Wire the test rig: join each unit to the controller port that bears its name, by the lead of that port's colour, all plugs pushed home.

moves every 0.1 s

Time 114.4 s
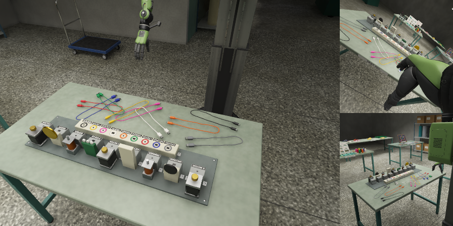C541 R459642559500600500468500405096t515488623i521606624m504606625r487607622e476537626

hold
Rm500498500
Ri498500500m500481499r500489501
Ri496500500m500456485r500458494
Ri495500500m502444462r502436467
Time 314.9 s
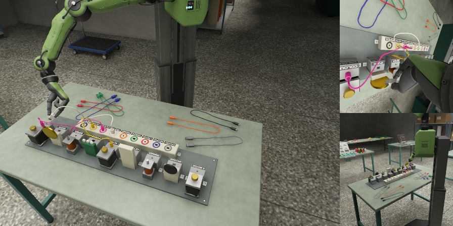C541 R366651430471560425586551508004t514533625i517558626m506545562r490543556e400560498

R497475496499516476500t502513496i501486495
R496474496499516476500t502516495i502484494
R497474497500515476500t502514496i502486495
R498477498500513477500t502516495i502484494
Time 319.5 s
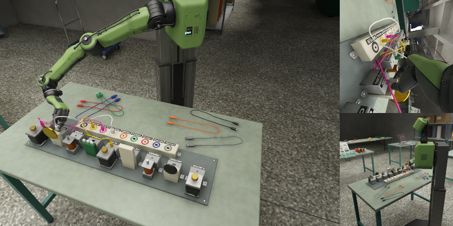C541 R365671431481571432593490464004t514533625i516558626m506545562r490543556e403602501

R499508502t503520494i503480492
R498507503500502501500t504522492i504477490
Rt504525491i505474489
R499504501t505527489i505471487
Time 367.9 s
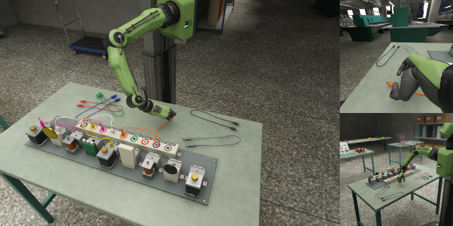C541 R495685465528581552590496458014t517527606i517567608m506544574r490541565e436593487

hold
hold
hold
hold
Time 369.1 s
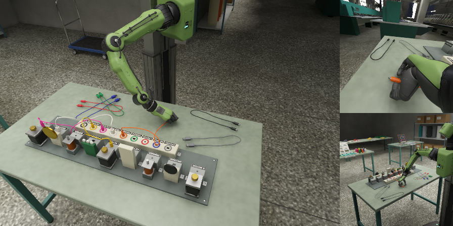C541 R499697468528589535583496445014t517527606i517567608m506544574r490541565e431599492

R501508501493500504500
R501505501495500503500
R500503500
R500502500499500501500
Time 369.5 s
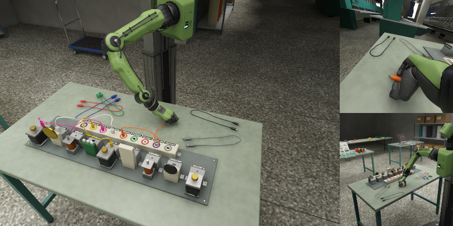C541 R499698468524593529583496445013t518527605i517567608m506544574r490541565e431599493

hold
hold
Rt499503502i501496500
Rt499504501i500495500
Ri500495500
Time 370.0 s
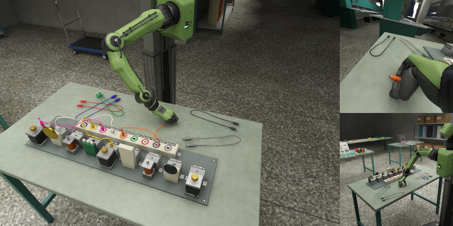C541 R499698468524593529583496445009t519529605i518563608m506544574r490541565e431599492

Rt499503501i500495500
Rt499502501i501495500
Rt499502501i501495500
Rt499503501i501495500
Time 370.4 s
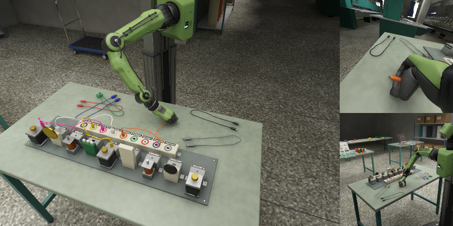C541 R499698468524593529583496445004t519532605i519558608m506544574r490541565e431599492

Rt499499501i500499500
Rt499501500i500498499m500500499
Rt499503499i500496497m500500497r500500497
Rt500505499i501495497
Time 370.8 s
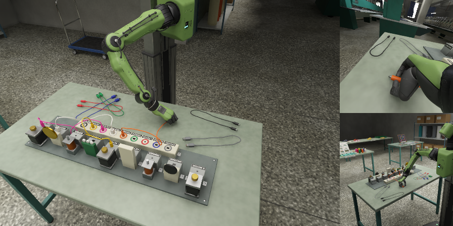C541 R499698468524593529583496445003t519533605i518557607m506544572r490541564e431599492

Rt499504499m500500497r500500497
Rt499505499i501493498m500500497r500500497
Rt499504499m500500497
hold
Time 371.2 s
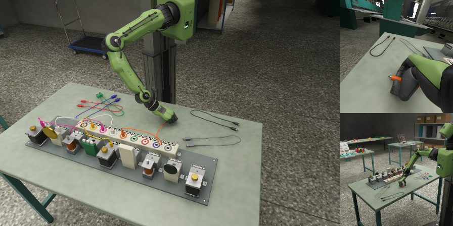C541 R499698468524593529583496445002t519534605i518557608m507544569r490541561e431599492

R499500500t500506498i502492496m500500497r500501497
R499495499504497498500t500511495i503488493m500500497
R499488498507494496500t500514492i503485490m500500497
R500480497510491495500t500510495i501488493m500500497r500501498
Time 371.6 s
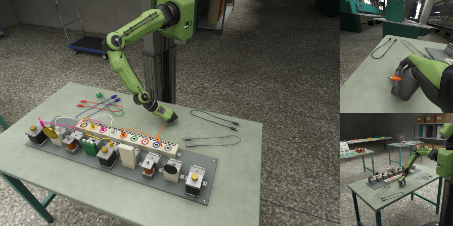C541 R499695468525589537586496450001t517534606i521556607m507544566r490542558e432597491

R500472495510489493500t501506497i499493497m500500497r500501498
R498468483502485491500i500494497m500501498
R495465470492483489500t502508496i501492496r500501499
R493465463484484488500t502509495i501490494
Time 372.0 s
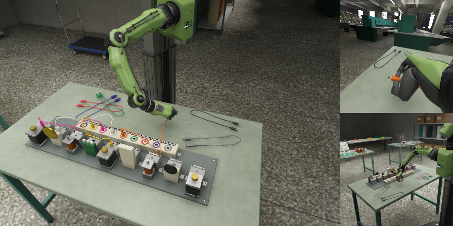C541 R498681458528587541594483471002t518534606i519557608m507545563r490543556e437593487

R493467461480486488500t502511494i502488493
R492470461476488489500t502513492i502487492
R492474461474490491500t502514492i503486492
R492479462473493492500t501515491i503486491
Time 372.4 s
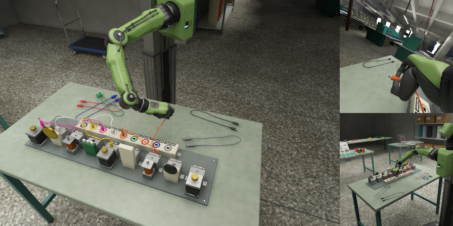C541 R495670442536592518593464494002t519534606i519557608m507545563r490543556e437592486

R491482462473495494500
R491485462472497495500
R491488463471499497500t501510494i502489494m500500499
R491492463471501498500t501508496i502491496
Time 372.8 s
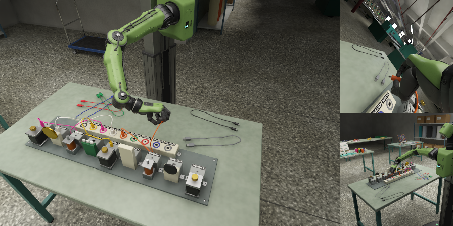C541 R491662422543587477590460518002t519534606i518557608m507545563r490543556e437594487

R491494463471503500500t501506497i501494497
R490498463472506502500i501493496
R491500463472508503500
R491503464473510505500t500507496
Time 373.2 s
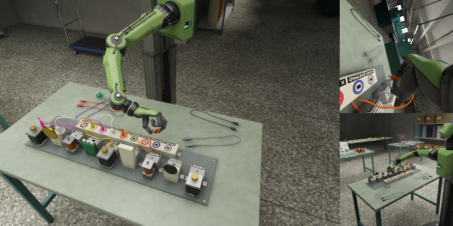C541 R487661407538573444592470524002t519534606i518557608m507545562r490543556e436599489

R491504465474511507500t500508495i502491495
R491504466476513509500t500510494i502489494
R491504468478514511500t501511494i503488493
R492504474482513511500t501513493i503486492
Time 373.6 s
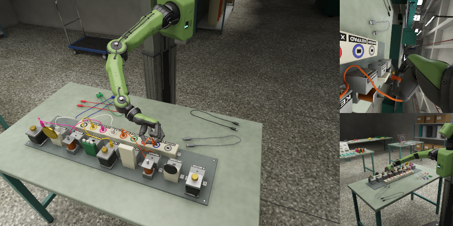C541 R481662390514549414599492512002t519534606i520557608m507545562r490543556e436607491

R494503482486510509500t501514492i503485491
R497502491492505505500
Rt501513493i502487493
R500500500500501500500t501508496i502492496
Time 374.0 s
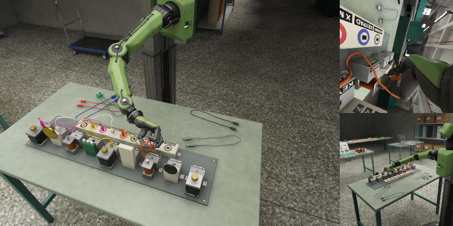C541 R479662386505541409600500505001t519534606i519557608m507545562r490543556e436611491

Rt500506497i501494497
Rt501506497
hold
hold
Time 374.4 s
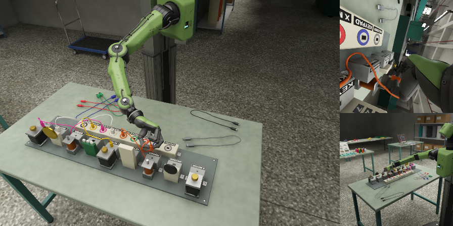C541 R480662386505541409600499505002t519534606i518557608m507545562r490543556e436611491

R499512499498505500500
R499524497496510500500
R500523498497509501500t500507496i502492496
R501514499499506501500t500506496i501493496
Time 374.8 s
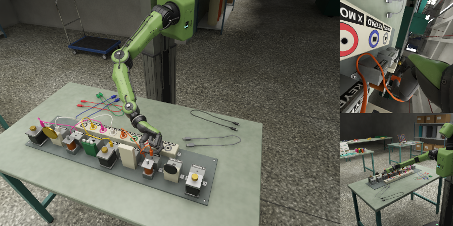C541 R479670385494537407600500494002t519534606i519557608m507545562r490543556e439620494

R501507500500503500500t500506497
R500504501500502500500
R500501500500501500500
hold
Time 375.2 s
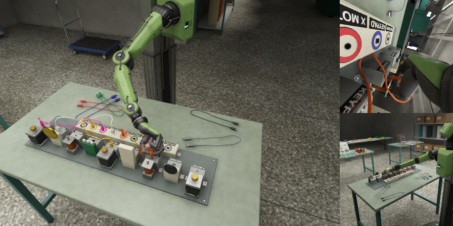C541 R479671385492537408600500491002t519534606i518557608m507545562r490543556e440622494

R500500500
hold
hold
R501502500500501501500
R501504500500503502500
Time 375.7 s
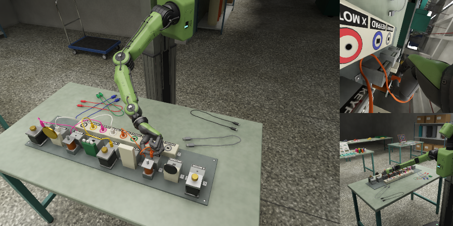C541 R479672385490537408599501490002t519534606i518557608m507545562r490543556e440622494

R500504501501503501500
R500504501501502500500
R499505500500502500500
R499506500
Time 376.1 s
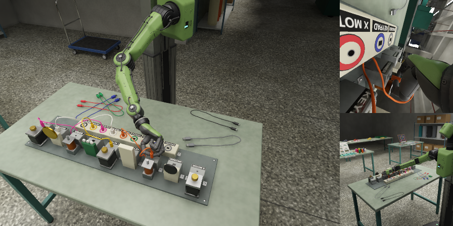C541 R479674385487538408599501486002t519534606i518558608m507545562r490543556e440624495

Rt501507496i502491495
Rt501509495i502490494
Rt501510494i502488493
Rt502512494i503487493
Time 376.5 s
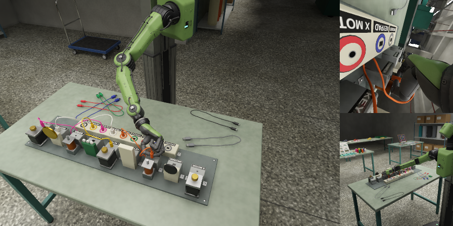C541 R479674385487538408599501486001t518535605i518557608m507545562r490543556e441625495

Rt502516491i504483490m500500501
R498506499500501500500t503522486i505478485
R498509499500502500500t503523485i505477484
R498510499500502500500t503524484i505476483
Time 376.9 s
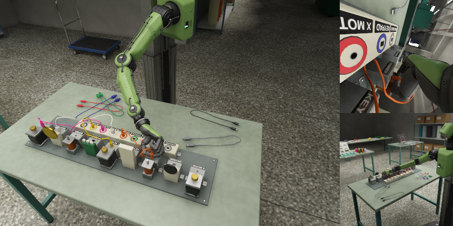C541 R479675385486537408599501485001t518535605i518557608m507545563r490543556e442626495

R497512500500502500500i506476483
R497512500
R496513500501502501500
R495515500
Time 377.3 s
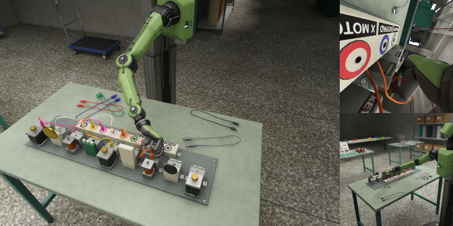C541 R479676385484537408599501483000t516536605i518557608m507545563r490543556e443627495

R495517500i506475481
R495516500501501500500
hold
R496510499
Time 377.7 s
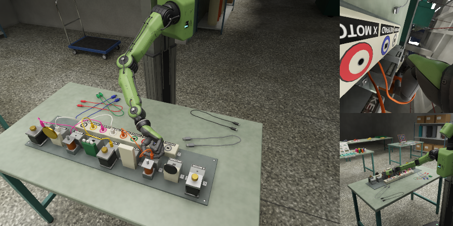C541 R478677385484537408599500483000t514536605i518558608m507545563r490543556e443628496

R497506499501500501500
R497505499
hold
hold
R498504499t503512493i503486492
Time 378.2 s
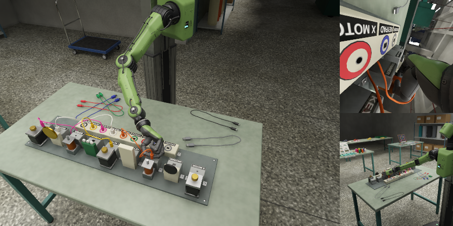C541 R478676385484537409599501483000t516536605i518557608m507545563r490543556e442627495

R499502498t499500500i500499500
R499501497t500498500i500501500
R499501497500500500500t500497500i500502500
R499500500500499500500t500496500i500502500
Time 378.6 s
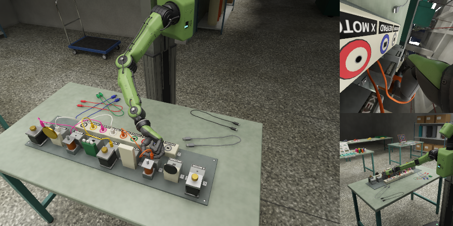C541 R478677385484538409599501483004t515533605i518560609m507545563r490543556e442627495

R500499504501497500500t500493500i499507499m500499503r500499502
R501496509502493501500t501494501m500500506r500498506
R502493512502490501500t502497501m500500506r500497507
R502494512502490500500t502500501i500501500m500500506r500498506
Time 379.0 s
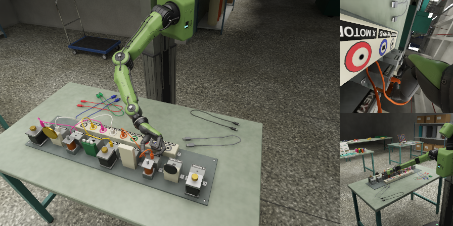C541 R479675388494540408600502494013t517528606i517567608m507544569r490541562e439623495

R502495510502490500500i500499500m500499505r500499504
R502495509501490500500m500499504r500500503
R502496508501491500500
R501497506501494500500
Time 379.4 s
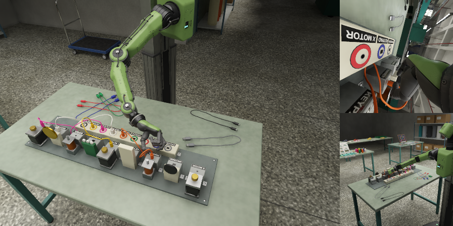C541 R480673392506541409600502507011t517528606i517566608m507543573r490540565e436618495

Rm500500501
R500500500
hold
R500499500
R499495503502496499500
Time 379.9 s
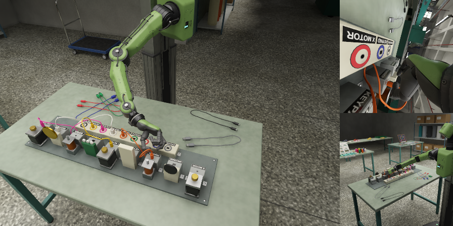C541 R481673393508542410600501509011t517528606i517566608m507543574r490540566e436617495

R497490507504491498500
R497487509505488497500
R497487511505488498500
R498487512506488498500
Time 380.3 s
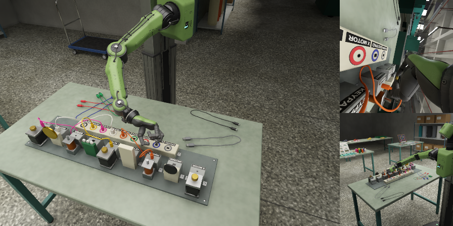C541 R480668397524548416597497526011t517528606i517566608m507543574r490540566e435610493

R499487513506489499500
R499492508504494499500
R500497503502498500500
hold
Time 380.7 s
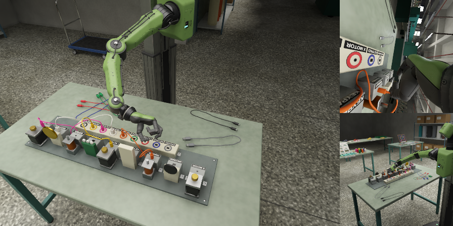C541 R480665400531552421594495533011t517528606i517566608m507543574r490540566e434606491

R500500500
hold
Rt500497505i499504506
Rt501487514i498516515
Rt501472518i498531516
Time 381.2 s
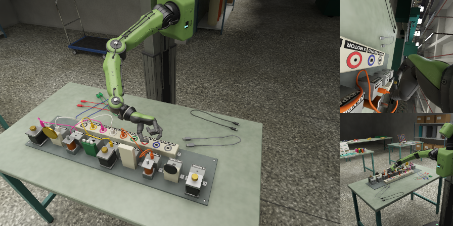C541 R480665400531552421594495533023t518521615i515576619m507543574r490540566e434605491

Rt499465512i499534509
Rt498472504
Rt497485499
Ri500502499
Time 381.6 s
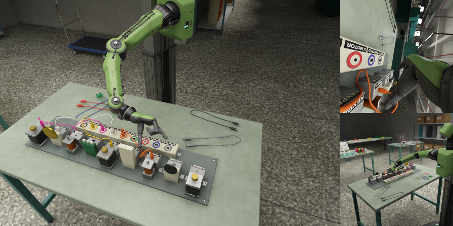C541 R480665400531552421594495533070t516489623i515605624m507543574r490540566e434605491

hold
Rt500499500
R500496500i500503499
R500490500e500492500
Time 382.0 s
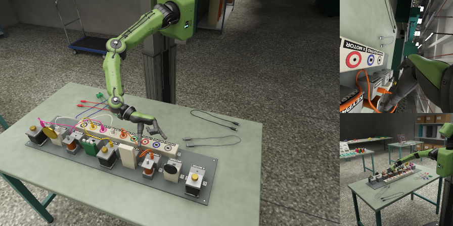C541 R480664400531552421594495533070t515488623i515602625m507543574r490540566e434605491

R501483500e500485500
R501478501e500480500
R500473501e500476499
R500472501e501475499
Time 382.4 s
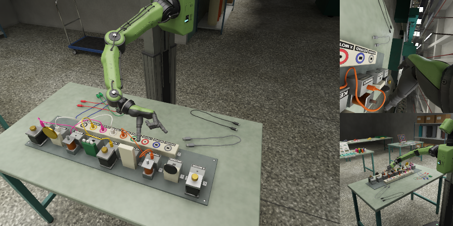C541 R480654400532552421594494534071t516488623i515604624m507543574r490540566e435596491

R500474501e500477499
R500477502e500478500
R500477502e500479500
R500476502e500478500
